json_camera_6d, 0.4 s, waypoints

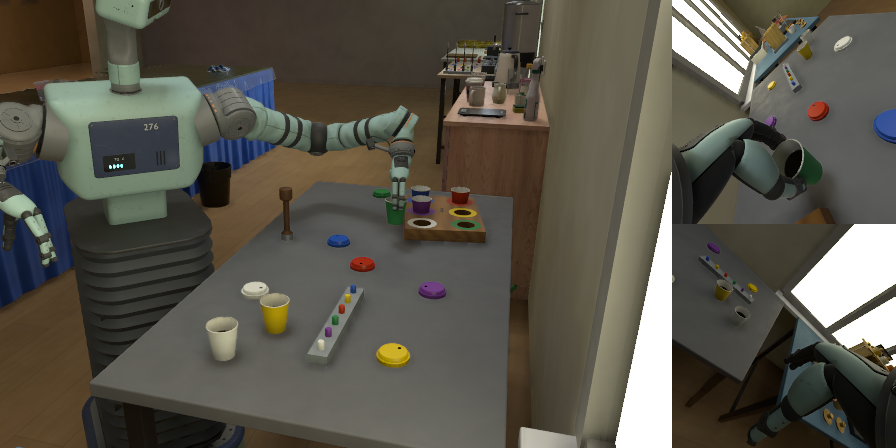R -474 42 914, 0 94 35, 88 16 -44, 81, tips 13 -10 103, 18 89 104, 3 90 105. L 149 -52 1459, -1 94 35, 0 -35 94, 40, tips 12 -13 104, 20 -66 105, 6 -66 105. Base. Camera 575, 0 -94 -35
{"right": {"position": [-0.474, 0.042, 0.914], "rotation": [0.471, -0.308, 0.827, 0.882, 0.164, -0.441], "gripper": 0.081, "thumb": [0.013, -0.010, 0.103], "index": [0.018, 0.089, 0.104], "middle": [0.003, 0.090, 0.105]}, "left": {"position": [0.149, -0.052, 1.459], "rotation": [-1.000, -0.010, -0.007, -0.003, -0.348, 0.937], "gripper": 0.040, "thumb": [0.012, -0.013, 0.104], "index": [0.020, -0.066, 0.105], "middle": [0.006, -0.066, 0.105]}, "base": [0.000, 0.000, 0.000]}

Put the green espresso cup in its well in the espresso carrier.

{"right": {"position": [-0.474, 0.042, 0.914], "rotation": [0.471, -0.308, 0.827, 0.882, 0.165, -0.441], "gripper": 0.081, "thumb": [0.013, -0.010, 0.103], "index": [0.018, 0.089, 0.104], "middle": [0.003, 0.090, 0.105]}, "left": {"position": [0.244, -0.062, 1.488], "rotation": [-0.878, 0.163, -0.451, -0.479, -0.312, 0.820], "gripper": 0.025, "thumb": [0.012, -0.025, 0.102], "index": [0.019, -0.060, 0.105], "middle": [0.006, -0.060, 0.104]}, "base": [0.000, 0.000, 0.000]}
